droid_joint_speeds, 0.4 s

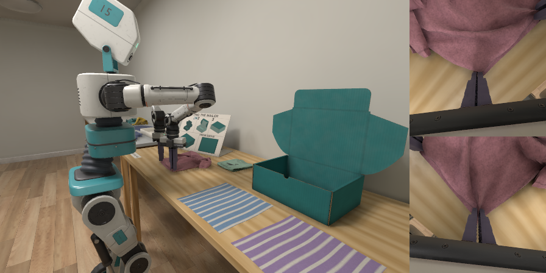R joints 92 21 -116 118 -99 67 56, 326 -62 22, -1 0 -100, 67 -75 0, 5. L joints 96 33 -121 124 -102 64 52, 329 125 23, 0 0 -100, -65 -76 0, 2. Torso joints 372. Base. Camera -98 -1043 405, 52 83 -20, 84 -54 0

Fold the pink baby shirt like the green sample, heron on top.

[0.10, 0.04, 0.11, 0.08, 0.13, 0.10, 0.24, 0.95, 0.09, 0.08, 0.12, 0.14, 0.13, 0.12, 0.49, 0.99, 0.000, 0.000, 0.000, 0.000]
